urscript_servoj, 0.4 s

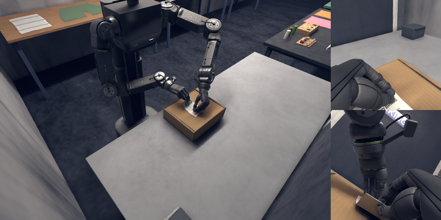R joints 12 17 -56 110 -55 -59 79, 498 -3 112, 72 12 -68, 69 -5 72, 0, tips 11 35 104, 19 43 104, 4 44 106, -9 36 47, -18 35 43. L joints 81 29 -111 86 64 -14 75, 567 -17 101, -16 -59 -79, -97 26 0, 0, tips 12 -37 104, 18 -45 106, 3 -42 105, -10 -40 101, -22 -43 92. Torso joints 758. Base. Camera 965 -602 796, -51 48 -71, 67 74 1
servoj([0.2143, 0.3042, -0.9836, 1.9270, -0.9549, -1.0274, 1.3757]) # right
rq_move(255) # right
set_thumb([0.011, 0.035, 0.104]) # right
set_index([0.019, 0.043, 0.104]) # right
set_middle([0.004, 0.044, 0.106]) # right
set_ring([-0.009, 0.036, 0.047]) # right
set_little([-0.018, 0.035, 0.043]) # right
servoj([1.4130, 0.5007, -1.9386, 1.4983, 1.1150, -0.2478, 1.3015]) # left
rq_move(255) # left
set_thumb([0.012, -0.037, 0.104]) # left
set_index([0.018, -0.045, 0.106]) # left
set_middle([0.003, -0.042, 0.105]) # left
set_ring([-0.010, -0.040, 0.101]) # left
set_little([-0.022, -0.043, 0.092]) # left
set_torso([0.758])
set_base([0.000, 0.000, 0.0000])

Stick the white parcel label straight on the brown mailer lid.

servoj([0.2093, 0.2750, -0.9852, 1.9125, -0.9796, -1.0565, 1.3739]) # right
set_thumb([0.011, 0.033, 0.104]) # right
set_index([0.019, 0.044, 0.104]) # right
set_middle([0.004, 0.045, 0.106]) # right
set_ring([-0.009, 0.036, 0.046]) # right
servoj([1.4116, 0.4999, -1.9421, 1.4953, 1.1197, -0.2429, 1.2984]) # left
set_thumb([0.014, -0.041, 0.103]) # left
set_index([0.018, -0.041, 0.105]) # left
set_middle([0.003, -0.040, 0.105]) # left
set_ring([-0.011, -0.042, 0.102]) # left
set_little([-0.023, -0.043, 0.092]) # left
set_base([0.000, 0.000, 0.0001])
